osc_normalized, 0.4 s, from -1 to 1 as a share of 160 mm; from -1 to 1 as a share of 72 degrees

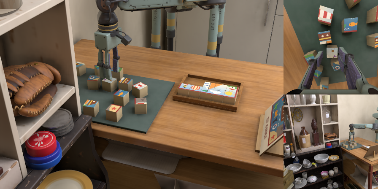R 731 -102 82, 0 1 -100, 98 -22 0, 46. Base. Camera 1742 383 657, -80 -30 -52, -34 94 -1

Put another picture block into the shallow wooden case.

[0.011, -0.057, -0.012, 0.000, 0.000, 0.000, 0.23, 0.000, 0.000, 0.000]
